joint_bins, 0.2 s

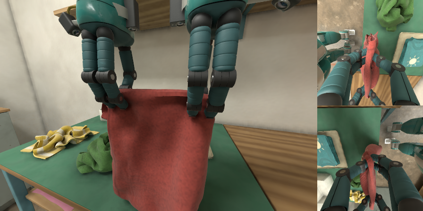R joints 111 38 -76 109 104 -87 -88, 357 15 250, 5 0 -100, -100 -4 -5, 0, tips 0 -8 144, 12 8 147, -12 9 147. L joints 93 64 -60 126 -78 96 86, 353 149 251, 5 1 -100, 100 5 5, 3, tips 0 11 145, 12 -9 147, -12 -9 147. Torso joints 480. Base. Head 18 14. Camera 198 28 285, 92 29 -25, 30 -95 0

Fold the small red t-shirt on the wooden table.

128 131 129 133 128 129 130 0 128 128 128 128 128 128 128 128 128 130 126 128 130 129 129 132 0 128 128 128 128 128 128 128 128 128 128 116 119 127 128 128
